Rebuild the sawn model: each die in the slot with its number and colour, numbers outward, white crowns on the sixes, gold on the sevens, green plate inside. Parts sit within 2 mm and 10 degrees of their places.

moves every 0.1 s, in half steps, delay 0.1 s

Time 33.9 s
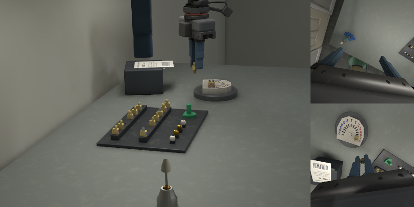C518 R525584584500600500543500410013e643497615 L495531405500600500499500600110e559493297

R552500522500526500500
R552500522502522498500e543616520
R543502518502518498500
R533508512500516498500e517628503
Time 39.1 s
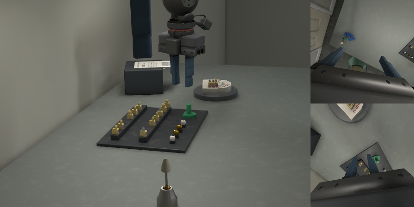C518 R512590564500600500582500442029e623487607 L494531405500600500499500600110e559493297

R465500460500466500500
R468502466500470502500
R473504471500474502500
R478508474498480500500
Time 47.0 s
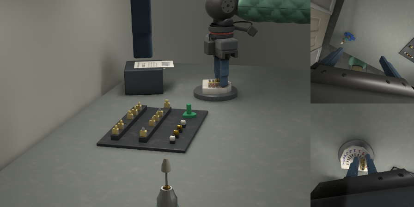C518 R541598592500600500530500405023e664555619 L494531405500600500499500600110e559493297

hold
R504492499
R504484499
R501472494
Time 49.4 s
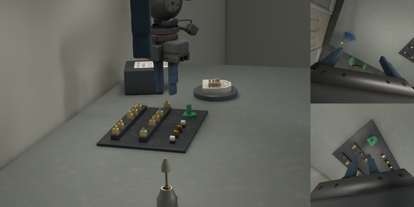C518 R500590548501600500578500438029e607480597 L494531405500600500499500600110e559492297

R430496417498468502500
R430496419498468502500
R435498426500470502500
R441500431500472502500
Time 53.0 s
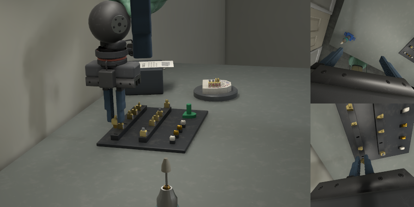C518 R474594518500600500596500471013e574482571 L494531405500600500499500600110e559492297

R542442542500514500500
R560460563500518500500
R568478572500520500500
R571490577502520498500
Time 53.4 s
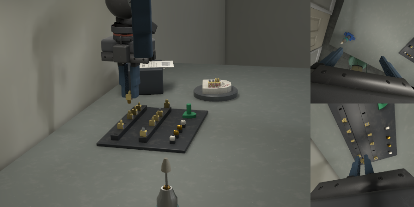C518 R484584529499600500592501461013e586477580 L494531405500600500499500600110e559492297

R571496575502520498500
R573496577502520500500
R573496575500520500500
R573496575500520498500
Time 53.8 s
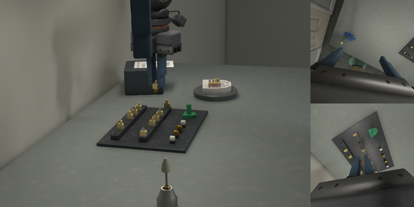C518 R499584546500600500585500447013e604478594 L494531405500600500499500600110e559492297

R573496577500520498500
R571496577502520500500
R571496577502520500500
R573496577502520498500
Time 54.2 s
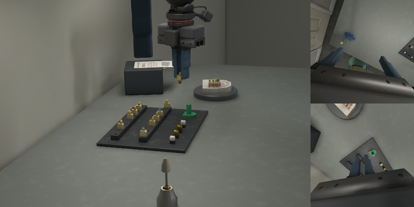C518 R512584561500600500577500437013e623485606 L495531405500600500499500600110e559492297

R571494575502520498500
R568494572502520500500
R560496561500516500500
R547498547500512498500
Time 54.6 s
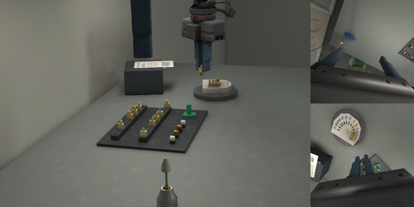C518 R527584577500600500567500426013e645501617 L494531405500600500499500600110e559493297

R543498542502510498500e540586516
R543498538502510498500e540622514
R540502535502508500500e532628506
R533506532502508500500e522594497
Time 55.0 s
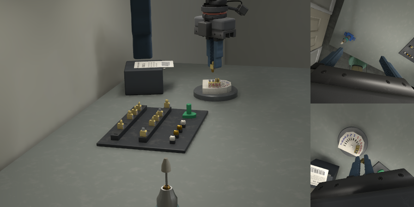C518 R536584587500600499560499420013e658529621 L494531405500600500499500600110e559493297

R531506530502506500500e515560495
R526512525502506500500e511536496
R519526514e505520497
R509528506
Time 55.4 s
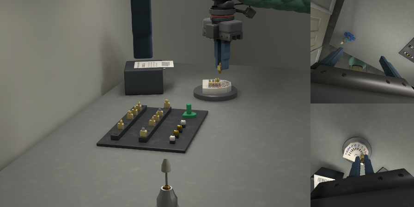C518 R542587593500600500556500417013e664552620 L494531405500600500499500600110e559493297

R506522501
R504510499500500500500
hold
hold
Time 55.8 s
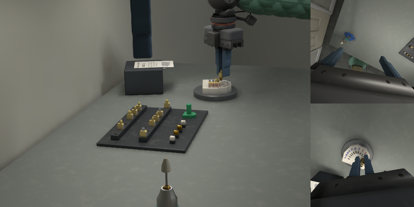C518 R542592594500600500556500417013e665555619 L494531405500600500499500600110e559493297

hold
R504498497
R502504498
R501506496
R501506496
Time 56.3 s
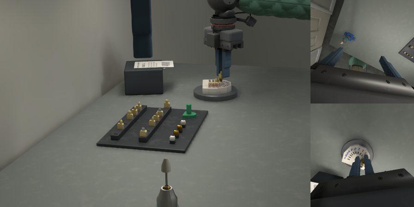C518 R542593594500600500556500417013e665555619 L494531405500600500499500600110e559493297

R502506498
R504508497
R504508497
R504506497
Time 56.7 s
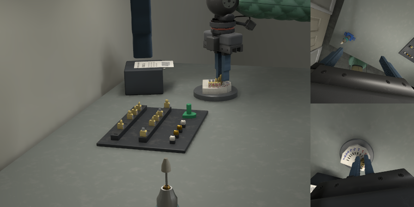C518 R542596594500600500556500417013e665555619 L494531405500600500499500600110e559493297

R504506499
R504508497
R504506497
hold
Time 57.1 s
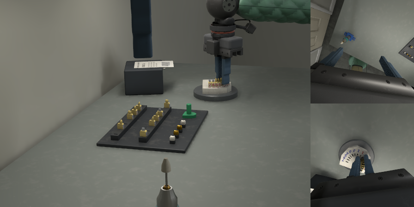C518 R542598594501600500556500417013e665556619 L494531405500600500499500600110e559493297

hold
R504498497500500500510
R504498497500500500505
hold
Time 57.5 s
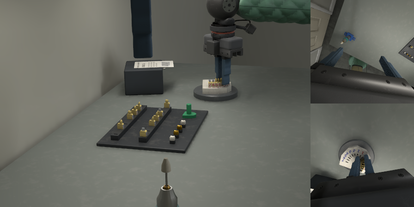C518 R542598594500600500556500417022e665556619 L494531405500600500499500600110e559493297

hold
hold
hold
R504492497
R502482498
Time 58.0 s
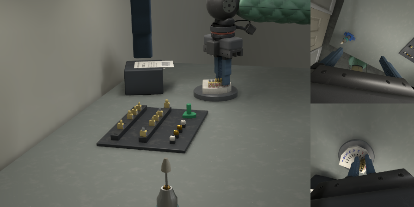C518 R542598594500600500556500417018e665556619 L494531405500600500499500600110e559493297

R498470492500498500500
R490458482500496500500
R484460473500494500506
R486476472500492500500e468388511
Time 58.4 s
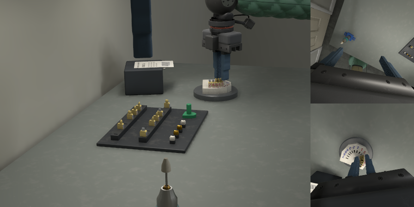C518 R540593592501600500557500418018e663551620 L494531405500600500499500600110e559493297

R488488474500490500500e471360508
R489494478500492500500e466348503
R487492476498492502500e458328492
R481494469498490502500
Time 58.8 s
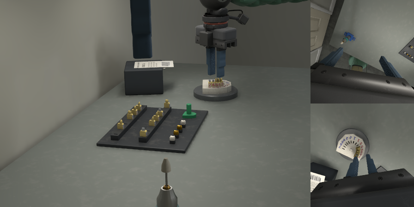C518 R536590587501600501561500421024e658531621 L494531405500600500499500600110e559493297

R477488468500488502504
R470494455500484500500
R460496445500480500500
R450496435500476500500
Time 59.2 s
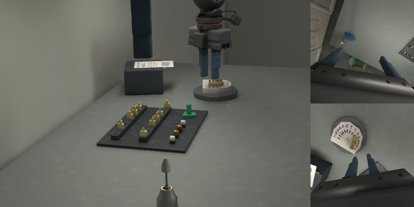C518 R530590580500600500568500427028e648504618 L494531405500600500499500600110e559493297

R444496426498472502500
R438494417498470502500
R437496415500470500500
R435496415500470500500
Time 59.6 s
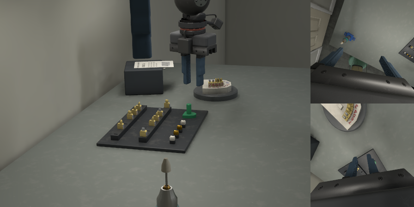C518 R518590564500600500581500442028e628487609 L494531405500600500499500600110e559493297

R436496417498470502500
R441498422498472502500
R449502433500476500500
R458506445500480500500
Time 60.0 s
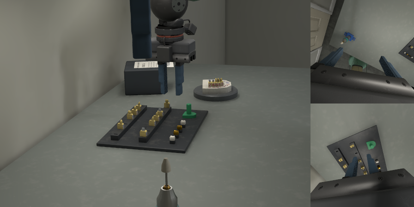C518 R504591547500600500592500461028e607480597 L494531405500600500499500600110e559492297

R471510459498486502500
R482514473498492502500
R493514487
R499508496
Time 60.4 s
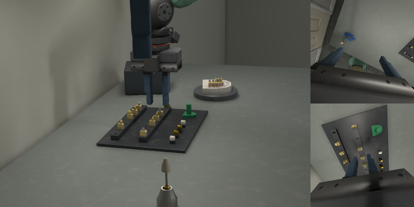C518 R497594537500600500596500472028e597479590 L494531405500600500499500600110e559492297

R502502500
hold
hold
R502506500
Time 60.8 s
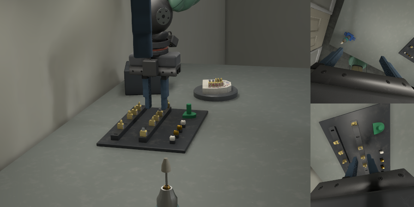C518 R496595537500600500596500472028e596480590 L494531405500600500499500600110e559492297

R502516500502500500494
R502520500
R502516498
R504512497
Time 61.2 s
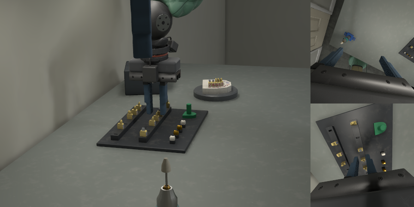C518 R496599537500600501596500472022e594481589 L494531405500600500499500600110e559492297

R504506499
hold
hold
R502496498500500500478
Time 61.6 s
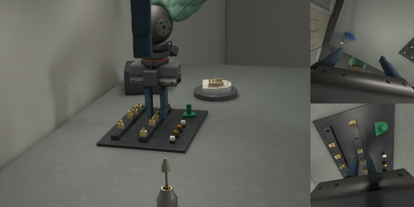C518 R496601537500600501596500472022e594482589 L494531405500600500499500600110e559492297

hold
hold
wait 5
R502494500
R502490500
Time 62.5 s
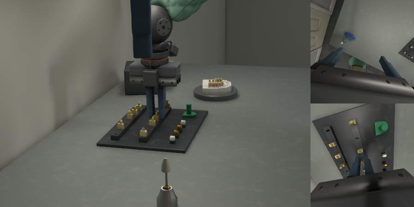C518 R496601537500600500596500472013e594482589 L494531405500600500499500600110e559492297

R504486497
R504482497
R502474498
R502464500
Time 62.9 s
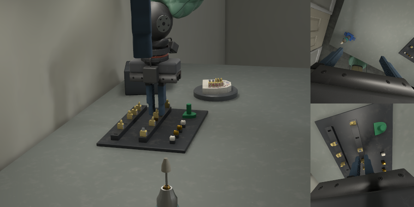C518 R496599537500600501596500472013e594481589 L494531405500600500499500600110e559492297

R508446507500502500500
R518436519500506500500
R537440539500508500500
R553456558500510500500
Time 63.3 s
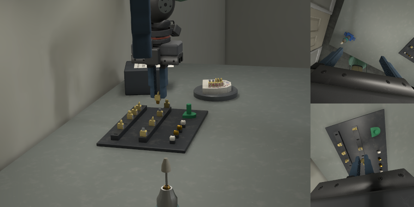C518 R498588540500600500595500469013e600478592 L494531405500600500499500600110e559492297

R562474573500514500500
R565490576502514500500
R565496578502514500500
R565496578502512498500
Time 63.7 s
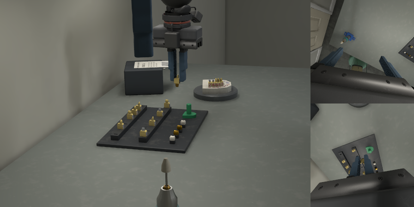C518 R511584556500600500592501460013e618481603 L495531405500600500499500600110e559492297

R565496578502512498500
R565496578502514500500
R563496575502514500500
R560496573500512498500e572586534
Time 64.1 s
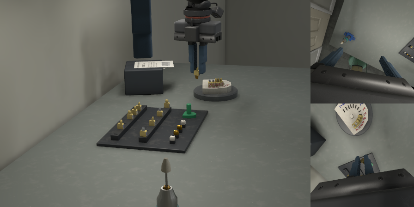C518 R523584571500600500588500453013e638494614 L494531405500600500499500600110e559492297

R553498560500510498500
R542500546502508498500
R537496539504506499500
R536496535502506500500
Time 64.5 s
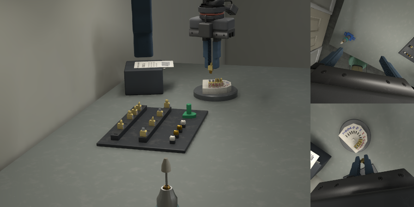C518 R534584585500600500584500446013e654517621 L494531405500600500499500600110e559493297

R536506537500506500500e526616499
R542514546502506498500e529584494
R537520539504506497500e521554494
R523530520502504500500e509524496
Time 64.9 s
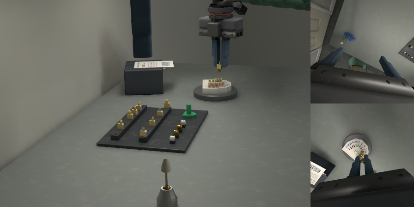C518 R540585593500600500582500442013e663549620 L494531405500600500499500600110e559493297

R509526504e498494500
R504518499e496486503
R502508500e495484503
hold
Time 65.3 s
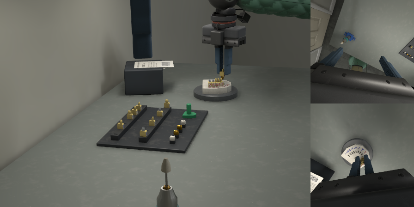C518 R543592596501600501581500441013e665555619 L494531405500600500499500600110e559493297

hold
hold
hold
R504500497
R503504495
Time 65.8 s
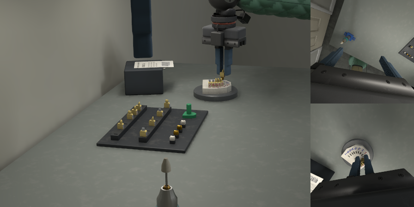C518 R543592596500600500580500441013e666556619 L494531405500600500499500600110e559493297

R503506495
R502506498
R502508498
R504508497
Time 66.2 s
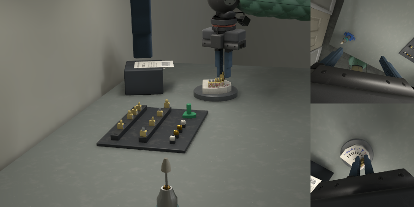C518 R543594595501600501580500441013e666556619 L494531405500600500499500600110e559493297

R504506497
R504506497
R504508497
R504508497
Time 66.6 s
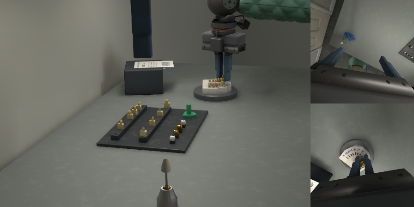C518 R543596595501600501580500441013e666556619 L494531405500600500499500600110e559493297

R504504497
hold
hold
R504500497500500500510
R504500497500500500505
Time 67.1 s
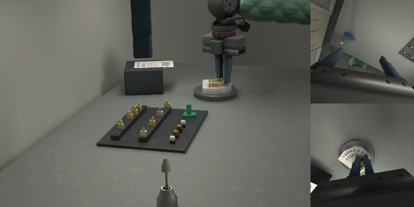C518 R543598595500600501580500441013e666557619 L494531405500600500499500600110e559493297

hold
hold
R502492498
R504482497
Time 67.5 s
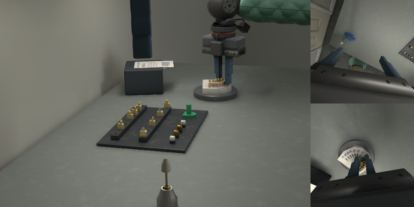C518 R543598595501600501580500441018e666557619 L494531405500600500499500600110e559493297

R501472496
R489464488500498500500
R479460478500496500506
R476468474500496500500
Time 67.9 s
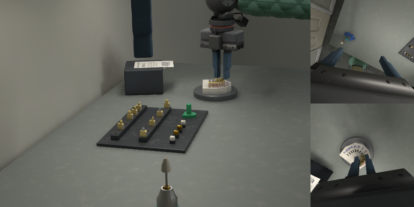C518 R540593594501600501581500441018e664553619 L494531405500600500499500600110e559493297

R479486480500496500500
R482492483500496500500e462334504
R482492483500496502500e456324493
R479492478498496502500e443340483
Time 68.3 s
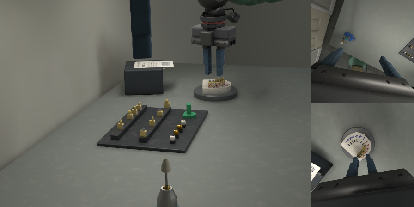C518 R535591590501600501583499444024e658530621 L494531405500600500499500600110e559493297

R477490478498496502504
R467494470500494500500
R455496460500490500500
R443494453500488502500
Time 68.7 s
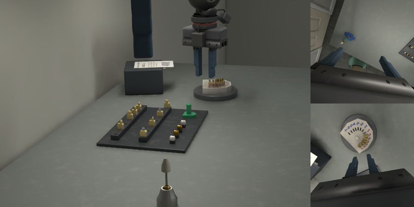C518 R528590584501600501585500447028e648504618 L494531405500600500499500600110e559493297

R433496444498488502500
R423494436498486500500
R417496434500484500500
R417496434500486502500
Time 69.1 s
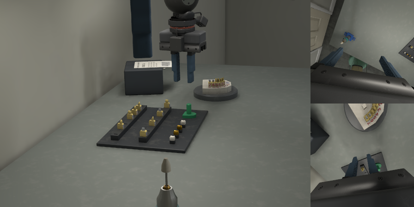C518 R514590573501600501589499455028e627488609 L494531405500600500499500600110e559493297

R419496433498486502500
R421496435498484502500
R427498442498486502500
R436500448500488502500
